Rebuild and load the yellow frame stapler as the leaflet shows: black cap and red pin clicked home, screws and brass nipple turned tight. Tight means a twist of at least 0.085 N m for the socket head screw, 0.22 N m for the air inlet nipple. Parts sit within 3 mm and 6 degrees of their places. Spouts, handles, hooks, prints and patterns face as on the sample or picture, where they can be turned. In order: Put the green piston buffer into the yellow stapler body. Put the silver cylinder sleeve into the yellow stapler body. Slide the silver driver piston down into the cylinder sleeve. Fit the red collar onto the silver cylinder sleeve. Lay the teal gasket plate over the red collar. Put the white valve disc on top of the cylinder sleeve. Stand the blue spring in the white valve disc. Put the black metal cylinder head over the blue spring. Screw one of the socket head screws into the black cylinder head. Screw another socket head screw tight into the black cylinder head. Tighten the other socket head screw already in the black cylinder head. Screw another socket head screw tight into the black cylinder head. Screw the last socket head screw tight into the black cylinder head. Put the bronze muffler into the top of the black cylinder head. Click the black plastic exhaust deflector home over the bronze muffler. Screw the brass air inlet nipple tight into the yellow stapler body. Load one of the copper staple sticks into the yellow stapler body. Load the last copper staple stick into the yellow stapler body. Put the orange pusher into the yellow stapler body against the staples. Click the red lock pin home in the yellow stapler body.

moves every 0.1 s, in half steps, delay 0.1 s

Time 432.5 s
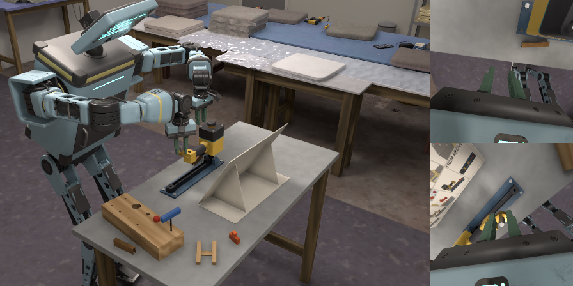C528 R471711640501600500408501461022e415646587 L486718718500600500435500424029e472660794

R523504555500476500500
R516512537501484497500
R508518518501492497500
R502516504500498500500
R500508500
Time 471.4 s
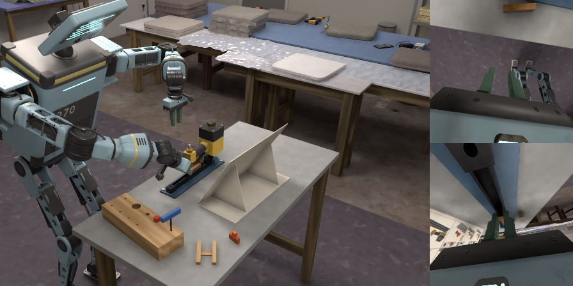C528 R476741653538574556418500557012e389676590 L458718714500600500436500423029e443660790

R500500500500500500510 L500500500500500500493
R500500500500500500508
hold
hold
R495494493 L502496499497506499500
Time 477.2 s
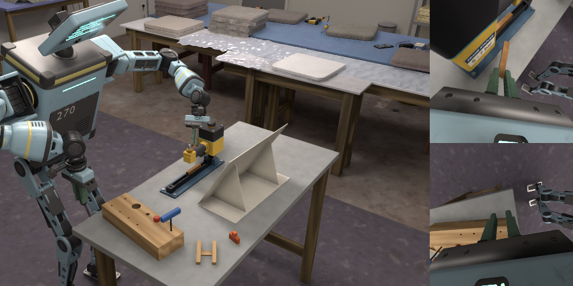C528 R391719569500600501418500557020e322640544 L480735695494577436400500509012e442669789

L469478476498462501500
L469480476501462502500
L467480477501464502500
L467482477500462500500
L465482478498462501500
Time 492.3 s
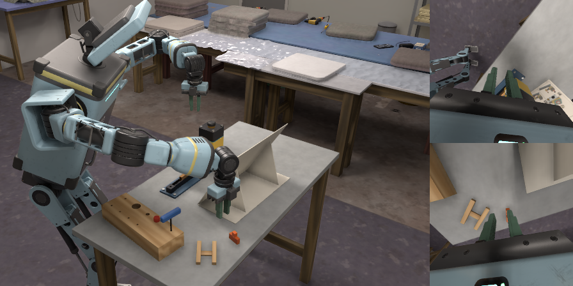C528 R513729564500600500571500570025e443651540 L480703718500600500598500482020e436643781

R527530481500514500500
R510522492
R504512498
hold
R500500500
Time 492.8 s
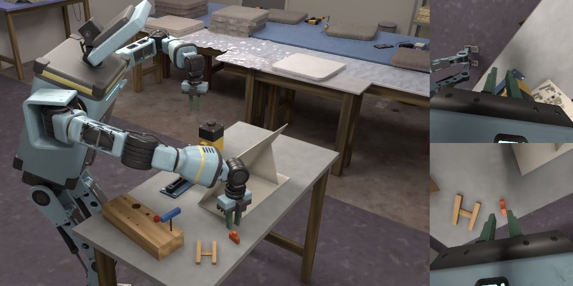C528 R520736560500600500579500561025e447657547 L480703718500600500598500482020e436643781

hold
hold
hold
R506514500
R510528500
R508536500
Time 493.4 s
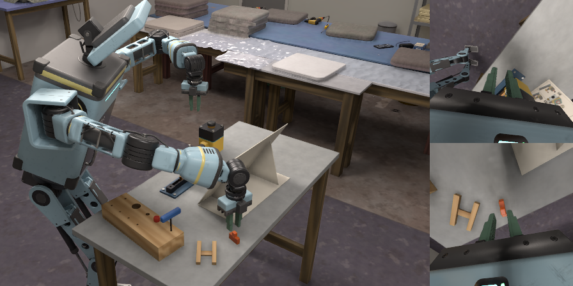C528 R520738560500600500579500562025e447658547 L480703718500600500598500482020e435643781

R504534500
R500528498
R498518500
R500508500
hold
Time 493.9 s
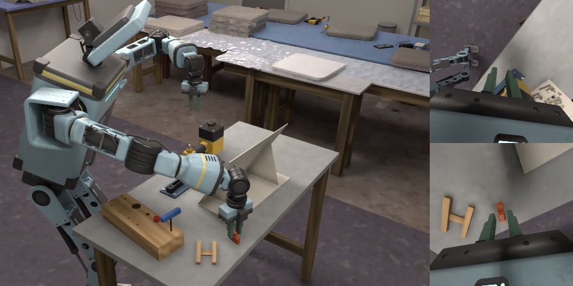C528 R521745560500600500579500561025e449664551 L480703718500600500598500482020e435643781

hold
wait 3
R500500500500500500485
hold
hold
R500500500500500500497
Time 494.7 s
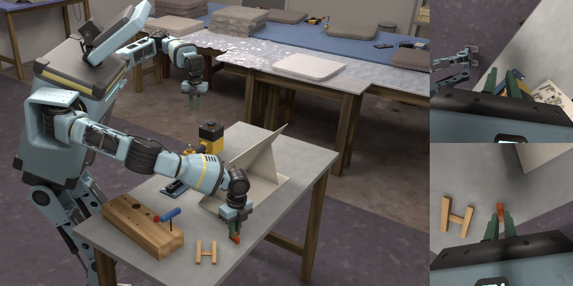C528 R521745560500600500579500562012e449664551 L480703718500600500598500482020e435643781

R500498500
R500488500500500500497
R500476500500496500500
R500468500500484500500
R500466500500470500500
R500464500500462500500
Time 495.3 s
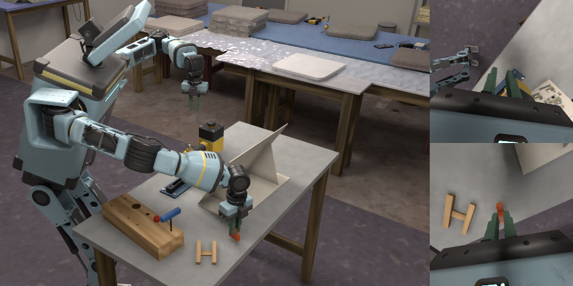C528 R521741560500600500575500566012e448661549 L480703718500600500598500482020e435643781

R500464500500462500500
R500464500500462500500
R500466500500462500500
R500464500500462500500
R498464500500462500500
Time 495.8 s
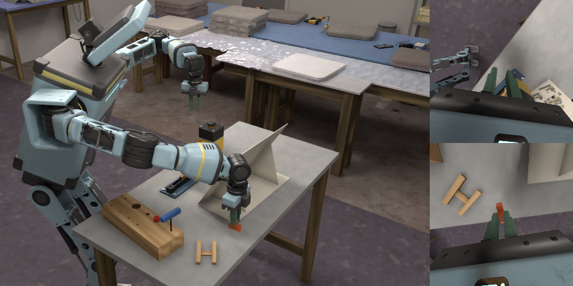C528 R521731560500600500547500588012e447656547 L480703718500600500598500482020e435643781

R500464500500462500500
R500466500500462500500
R500466502500462500500
R498468502500462500500
R496470504500462502500e496480498
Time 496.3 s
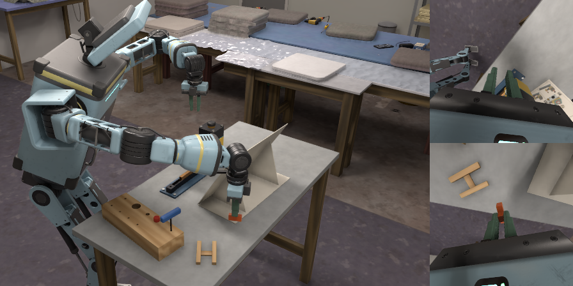C528 R521721560501600500513500599012e446651545 L480703718500600500598500482020e435643781

R494474504500464502500e494482496
R492474506500464500500e494482492
R490478508502462500500
R490480510502462500500
R488484509500462500500
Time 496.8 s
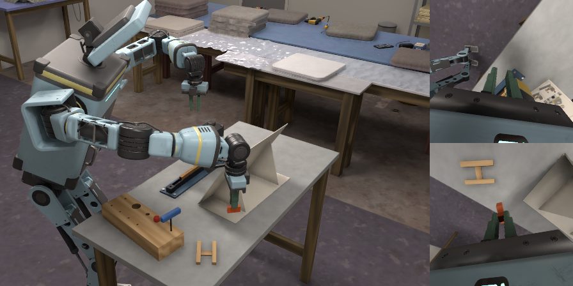C528 R519714561500600500477500597012e445647543 L480703718500600500598500482020e436643781

R485486511500462500500
R483488513500462500500
R479492513500462500500
R479494515500462500500
R477496517500462500500
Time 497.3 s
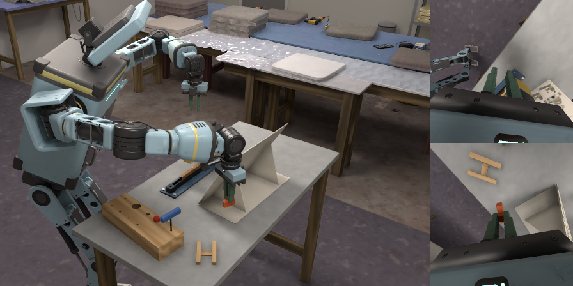C528 R515711564501600500444500583012e442645539 L480703718500600500598500482020e435643781

R475498519500462502500
R473500519500464502500
R473502521500464500500
R473504521502462500500
R473504521502462500500
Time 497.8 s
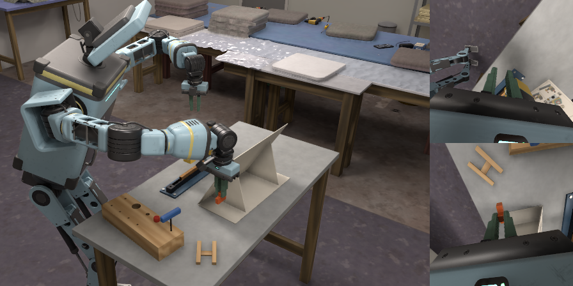C528 R508710569500600500418500558012e439644536 L480703718500600500598500482020e435643781

R473504521500462500500e492494492
R471504521500462500500
R471504523500462500500
R473504523500462500500
R473504521500462502500
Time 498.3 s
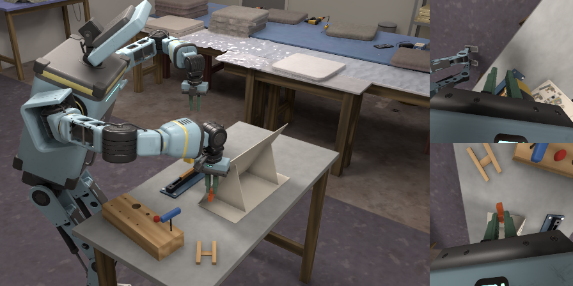C528 R500711575501600500403501524012e436643533 L480703718500600500598500482020e436643781

R473506521500462502500
R475506523500462500500
R475504525500462500500
R475504525500464500500
R477504525502462500500e500498500
